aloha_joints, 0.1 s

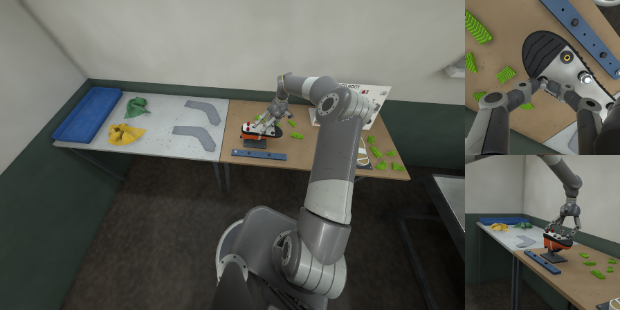R joints -8 60 26 66 -45 69 -131, 709 259 179, 1 0 -100, -85 53 -1, 13, tips 0 -18 176, 30 126 155, 0 18 176, -30 126 155. Torso joints 882. Camera 0 187 934, 44 23 -87, 45 -89 0
[-0.142, 1.052, 0.446, 1.154, -0.789, 1.203, -2.290, 0.08, 0.000, -0.018, 0.176, 0.030, 0.126, 0.155, 0.000, 0.018, 0.176, -0.030, 0.126, 0.155, 0.882]

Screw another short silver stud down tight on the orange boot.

[-0.171, 1.040, 0.388, 1.157, -0.716, 1.186, -1.943, 0.00, 0.000, -0.007, 0.171, 0.030, 0.127, 0.155, 0.000, 0.008, 0.172, -0.030, 0.126, 0.155, 0.882]
